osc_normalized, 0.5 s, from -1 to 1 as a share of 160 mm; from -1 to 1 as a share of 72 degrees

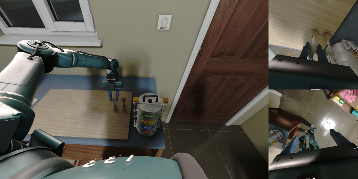R 281 -381 380, 0 1 -100, -48 -88 -1, 110. L 464 319 122, -32 -12 -94, 34 -94 0, 28. Base. Head 23 43. Camera 106 32 611, 67 29 -68, 39 -92 0

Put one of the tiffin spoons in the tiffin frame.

[0.000, 0.000, 0.000, 0.000, 0.000, 0.000, -1.00, -0.001, -0.004, 0.300, 0.000, 0.000, 0.000, 1.00, 0.000, 0.000, 0.000, 0.000, 0.000]
